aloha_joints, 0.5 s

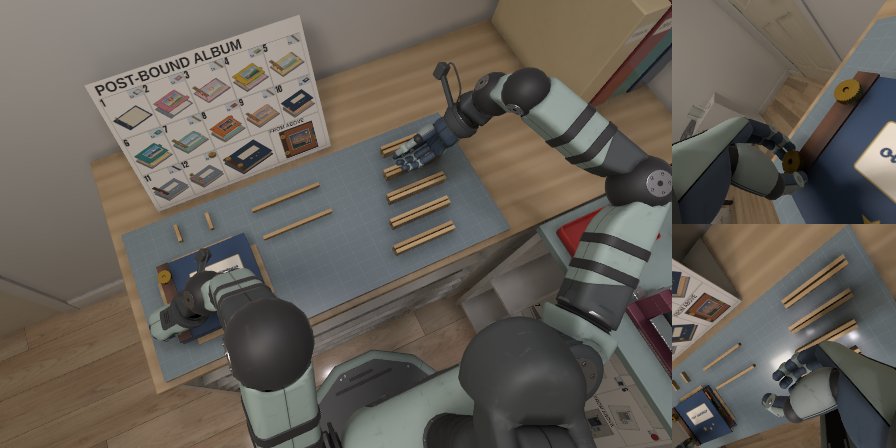R joints 122 52 76 89 69 -44 45, 508 -173 188, -2 96 -28, 16 -27 -95, 17, tips 13 24 104, 17 54 105, 3 54 105, -11 55 102. L joints 152 -12 -4 127 27 -21 76, 404 330 61, -1 0 -100, -10 -100 0, 24, tips 13 -21 105, 20 -58 105, 5 -58 105, -9 -34 55. Torso joints 637. Base. Camera 154 119 952, 33 -15 -93, -40 -92 1
[2.659, -0.201, -0.073, 2.223, 0.464, -0.360, 1.322, 0.30, 0.013, -0.021, 0.105, 0.020, -0.058, 0.105, 0.005, -0.058, 0.105, -0.009, -0.034, 0.055, 2.130, 0.906, 1.325, 1.559, 1.203, -0.763, 0.782, 0.22, 0.013, 0.024, 0.104, 0.017, 0.054, 0.105, 0.003, 0.054, 0.105, -0.011, 0.055, 0.102, 0.637, 0.000, 0.000, 0.000]

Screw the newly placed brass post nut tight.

[2.727, -0.152, -0.110, 2.353, 0.382, -0.065, 1.010, 0.04, 0.014, -0.037, 0.100, 0.019, -0.049, 0.103, 0.005, -0.051, 0.102, -0.009, -0.034, 0.053, 2.130, 0.906, 1.326, 1.562, 1.203, -0.762, 0.784, 0.22, 0.013, 0.024, 0.104, 0.018, 0.055, 0.105, 0.003, 0.054, 0.105, -0.011, 0.055, 0.102, 0.637, 0.000, 0.000, 0.000]
